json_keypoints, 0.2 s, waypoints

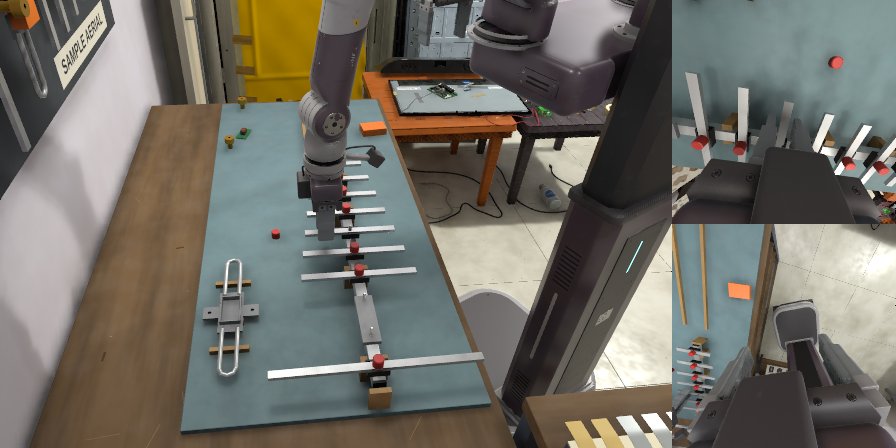R 344 68 260, 0 0 -100, 0 -100 0, 94. L 86 527 72, 0 -1 -100, 90 -43 0, 23. Base. Camera -537 903 667, 66 -42 -63, -53 -85 2
{"right": {"points": [343.7, 67.8, 379.9, 343.5, 124.6, 259.8, 343.5, 10.6, 260.0]}, "left": {"points": [86.8, 528.2, 191.8, 105.8, 517.5, 71.9, 67.1, 535.9, 71.8]}, "base": [0.0, 0.0, 0.000]}

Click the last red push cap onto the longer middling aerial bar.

{"right": {"points": [343.6, 67.4, 379.9, 343.5, 124.3, 259.9, 343.5, 10.3, 260.0]}, "left": {"points": [93.7, 532.5, 208.4, 115.2, 519.9, 88.4, 71.0, 543.0, 88.4]}}
